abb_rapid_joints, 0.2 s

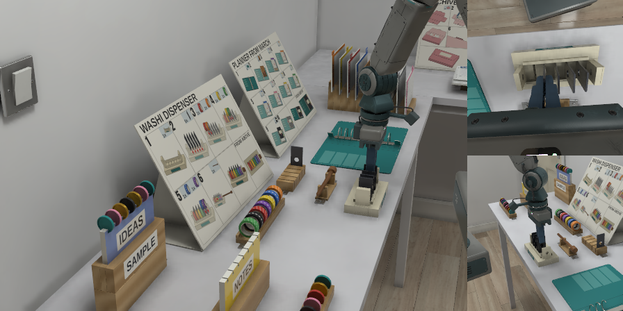R joints -8 22 -36 137 28 27 -41, 366 -140 858, 1 -1 -100, 18 98 -1, 2. Torso joints 483. Camera 428 1382 1515, 16 -91 -38, -98 -17 -1
MoveAbsJ [-8.0,21.8,-36.3,137.2,28.1,27.2,-41.4], vmax, fine, tool0;
g_MoveTo 1.8;
Set_torso [483.4];

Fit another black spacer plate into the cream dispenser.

MoveAbsJ [-6.9,22.7,-35.3,137.1,29.0,27.0,-42.3], vmax, fine, tool0;
g_MoveTo 0.0;
